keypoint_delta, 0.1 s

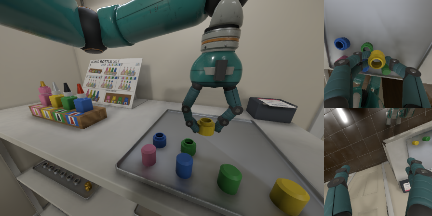R 429 -161 -66, 0 100 0, -78 0 63, 126, tips 0 -75 146, 12 74 147, -12 74 147. L 102 119 218, 1 100 0, 98 -1 -21, 30, tips 0 23 145, 12 -24 146, -12 -24 146. Base. Head 39 20. Camera 206, 0 34 94, 100 0 0

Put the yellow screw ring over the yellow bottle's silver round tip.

R500500500i500500500m500500500 L457485519484500509512500491t500484494i500513496m500514496 B500500500
